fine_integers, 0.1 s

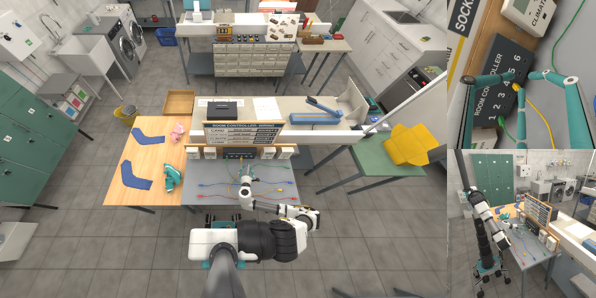R 500 -192 948, 89 -18 -43, -41 11 -90, 31, tips 0 -22 199, 19 11 199, -19 11 200. Base. Head 0 60. Camera 40 -8 2019, 50 0 -87, 0 -100 0
50009,-19196,94799,-13695,17181,-10715,3069,0,-2191,19938,1870,1093,19938,-1858,1113,19959,0,0,0,-17,10514

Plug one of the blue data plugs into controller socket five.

47963,-24289,94827,-12127,19135,-11551,3101,0,-2208,19928,1883,1105,19961,-1874,1086,19937,-15,-3,1,-15,10516
